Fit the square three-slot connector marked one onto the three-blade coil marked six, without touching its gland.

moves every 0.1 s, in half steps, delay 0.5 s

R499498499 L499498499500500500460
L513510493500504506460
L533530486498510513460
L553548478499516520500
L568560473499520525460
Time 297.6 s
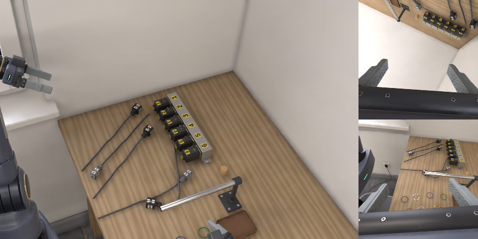C548 R523761395457551575582487556110e485694322 L420754510591541506476542587110e395685449

L571562471500520527467
L574562468500522527500
L574562465500522527500
L575562464502522528500
L574558462503522527500
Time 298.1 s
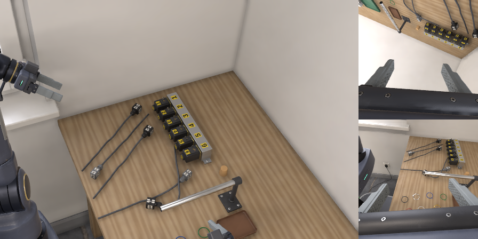C548 R523761395457551575582487556110e485694322 L429761507586551498479540589080e395685448

L574556462505520526500
L572556461505520526500
L573556458505520526500
L571556459506520524500
L571556456509520524500
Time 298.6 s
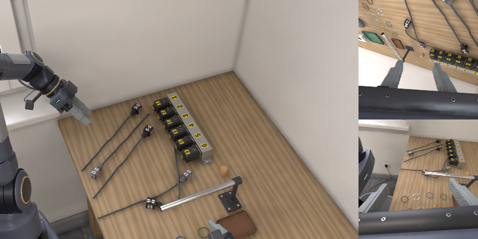C548 R523761395457551575582487556110e485694322 L450779498568571481488536593054e395686451

L571556456512518525500
L568556456515516525500
L566558453516514526500
L561556455516514526500
L559560454517512528500
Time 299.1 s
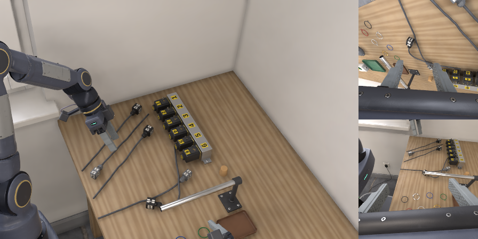C548 R523761395457551575582487555110e485694322 L468793488548584474498531595054e399691463

L553558460520510528500
L546558461523510528500
L533552467522508526500e610526451
L519542477519504521500e592520443
L512534484516502518500e576518444
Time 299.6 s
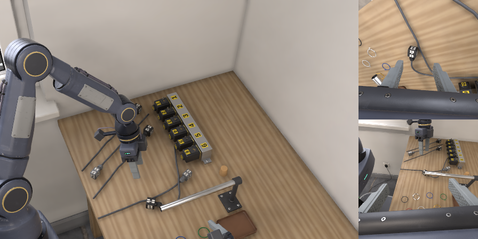C548 R523761395457551575582487555110e485694322 L488811475519596481508518598054e420698473

L505520490509502510500e548514461
L500508494504502504500
hold
hold
hold
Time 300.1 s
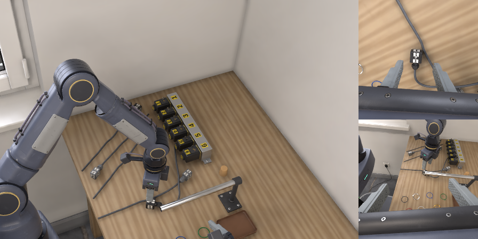C548 R523761395457551575582487556110e485694322 L498825467495600498512502599054e449705464

hold
hold
L497498500
hold
L497498500
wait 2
L497518500500498500500e514512498
L497538503e529522493
L496546504e536526489
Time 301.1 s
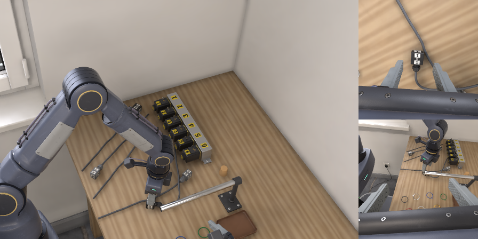C548 R523761395457551575582487556110e485694322 L498827466492600501513500599054e455707458

L496544501e535524487
L496534498499500499500e526522490
L494526500e520518492
L496512501
hold
L499500499
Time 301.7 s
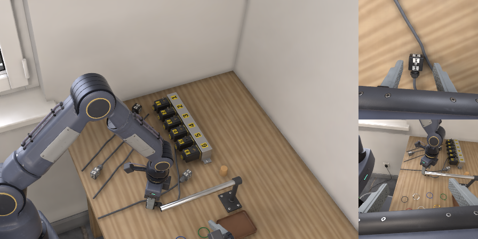C548 R523761395457551575582487556110e485694322 L498835467491600501512500599054e460710457

hold
L499498499500500500460
L499498499500500500460
L500498500500500500460
L499498501500500500460
L497498500500500500465
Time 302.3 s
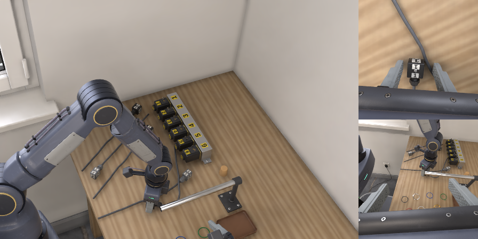C548 R523761395457551575582487556110e485694322 L497840467492600501512500599054e464713455

hold
L500498500
L501488504500508500500
L505478509500516500500e496492490
L507474513500524500500
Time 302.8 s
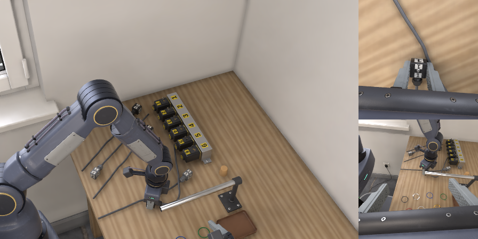C548 R523761395457551575582487556110e485694322 L498839467492600501512500599027e464714455

L508476514500532500500
L511476517500536500500
L512476519500538500500
L513478520500538500500
L515478525500538500500
L516478526500538500500
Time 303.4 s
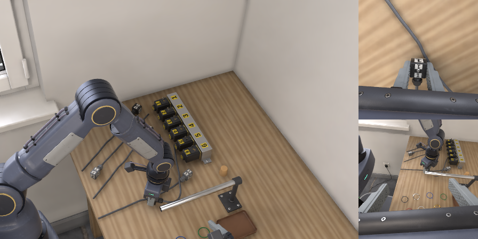C548 R523761395457551575582487556110e485694322 L498837468492600501520501598027e462712454

L519478526500538500500
L519480529500538500500
L519480529500538500500
L518482532499538499500
L520482531499538499500
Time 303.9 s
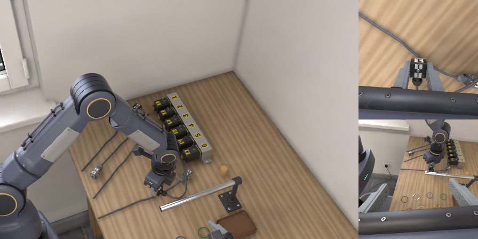C548 R523761395457551575582487556110e485694322 L502830474492600504555501583027e459711458

L523482534500538500500
L521484535501538499500
L523486534501538499500
L521486535500538500500
L523486534500540500500
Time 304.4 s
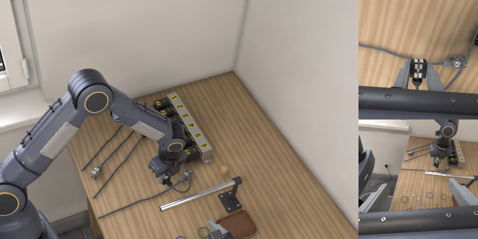C548 R523761395457551575582487556110e485694322 L508825482494600506581501559027e457712463

L522488536499538499500
L523490534500538500500
L521490532501538499500
L521490532501538499500
L521492532499538499500e502528526
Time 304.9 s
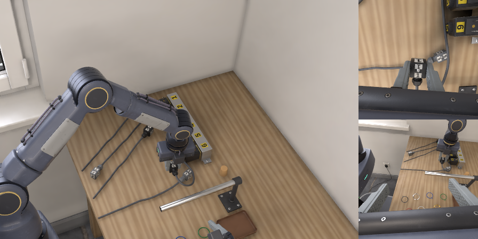C548 R523761395457551575582487556110e485694322 L514821490497600508595501530027e456715468

L520494531499538499500e502530526
L518494532501538499500e503528519
L519496526501538499500
L517496528501538499500
L517500525501538499500
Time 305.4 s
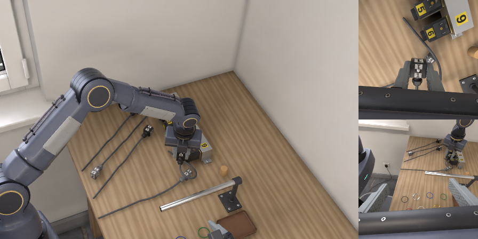C548 R523761395457551575582487556110e485694322 L520819500500600508600501494027e457720473

L515500525500538500500
L515502519500538500500
L512502519501538499500
L509504516501538499500
L508504514501538499500
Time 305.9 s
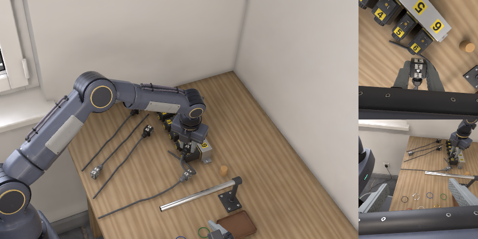C548 R523761395457551575582487556110e485694322 L526817509503600507589500455027e457727478

L507506507500536500500
L504506507500532500500
L501506504499526499500
L501506501499518499500
L500504500500510500500
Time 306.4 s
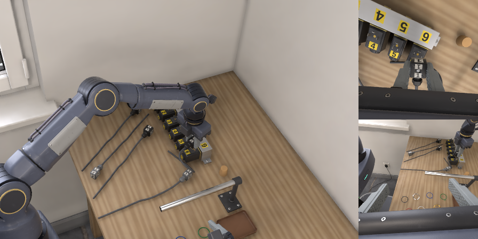C548 R523761395457551575582487556110e485694322 L530818515506600506568500427027e459734481

hold
hold
hold
L497504497501502499500
L497510497501504499500
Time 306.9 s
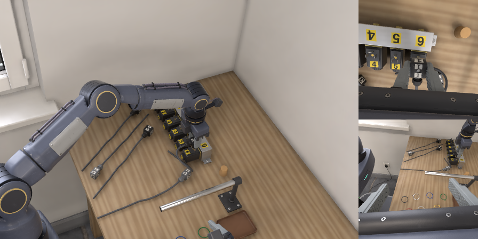C548 R523761395457551575582487556110e485694322 L532821517508600504546500411027e459739483

L497514500
L497516500
L499518499
L499522499
L499528499
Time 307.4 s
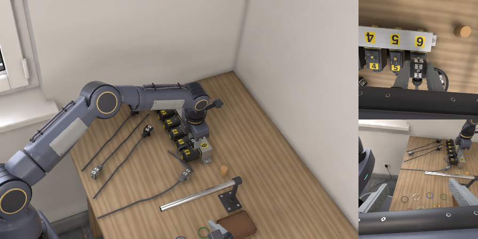C548 R523761395457551575582487556110e485694322 L532821517508600504544500410027e459739483

L499534499
L499534499
hold
R499500501 L497516497
L497508497
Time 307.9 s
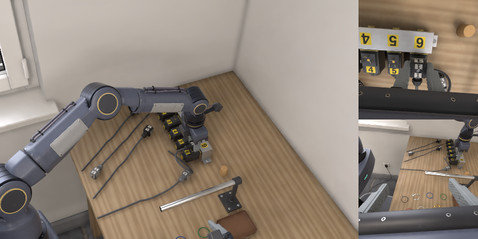C548 R523760395457551575582487556110e485694322 L532825517508600504543500410027e460741483

L497506497
hold
hold
hold
R499498499 L497500497
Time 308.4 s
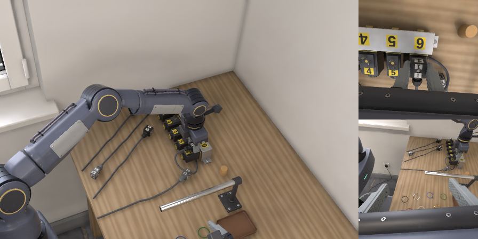C548 R523761395457551575582487556110e485694322 L532827517508600504543500410027e460742483

L497494497
hold
hold
hold
L497494497500500500519
hold
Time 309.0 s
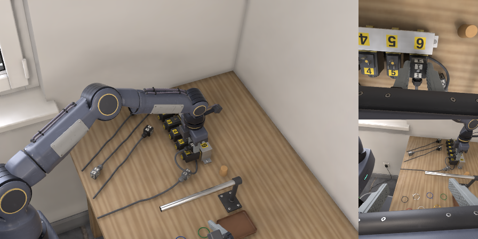C548 R523761395457551575582487556110e485694322 L532827517508600504543500410027e460741483

hold
hold
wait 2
L497484500
L496458498
L494430497
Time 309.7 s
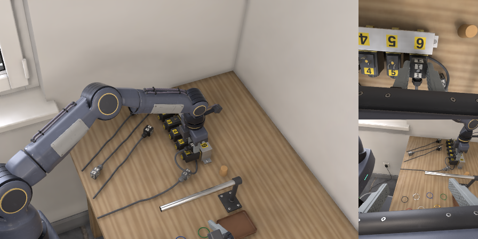C548 R523761395457551575582487556110e485694322 L532827517508600504543500410035e460741483

L493412495
L493410495
L495422494
L494444497
L496474498
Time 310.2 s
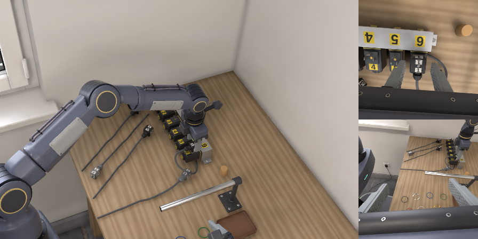C548 R523761395457551575582487556110e485694322 L531821517508600504543500410046e459738483

hold
hold
L499498499
hold
hold
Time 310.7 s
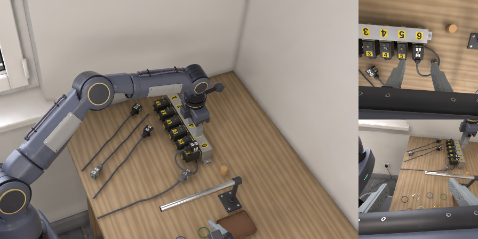C548 R523761395457551575582487556110e485694322 L530802516508600504543500410046e455728480

hold
hold
hold
hold
hold
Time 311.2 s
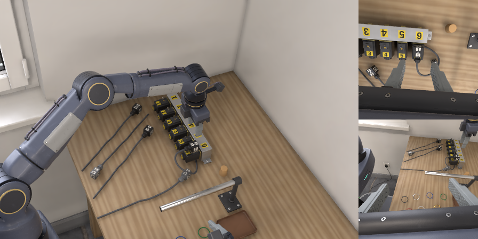C548 R523761395457551575582487556110e485694322 L530801516508600504543500410046e455728480

hold
hold
hold
hold
hold
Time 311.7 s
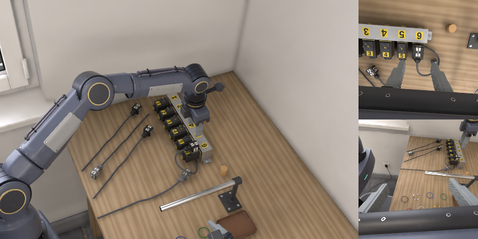C548 R523761395457551575582487556110e485694322 L530801516508600504543500410046e455728480

done
